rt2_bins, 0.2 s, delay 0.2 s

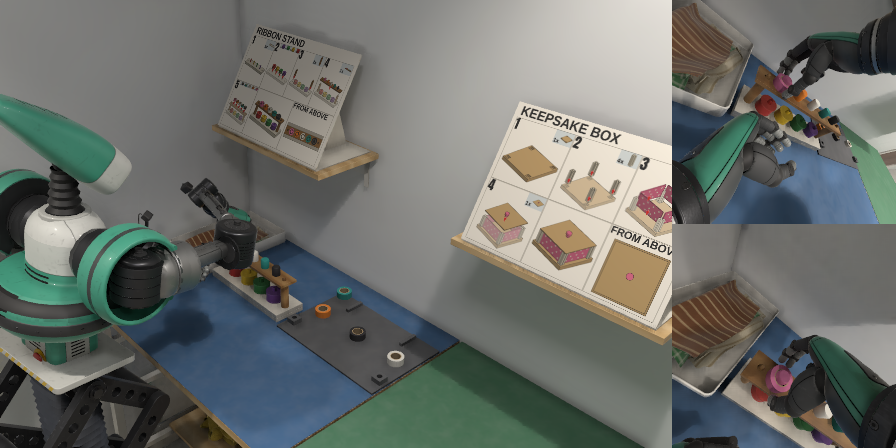R 596 113 125, 0 1 -100, 100 -6 0, 52, tips 15 13 125, 24 80 125, 7 80 125, -10 41 65, -21 40 59. L 460 106 90, -6 -97 -24, -96 -1 26, 22, tips 15 -28 124, 21 -66 126, 4 -66 125, -13 -66 122, -27 -68 109. Base. Camera -641 -1279 1165, 68 56 -47, 64 -77 1

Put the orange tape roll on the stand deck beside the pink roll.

0 128 126 145 129 129 128 107 128 126 128 128 129 128 128 130 128 128 128 128 128 128 128 128 128 128 128 128 128 196 128 128 128 128 128 128 128 128 128 128 128 128 128 128 128 128 128 128
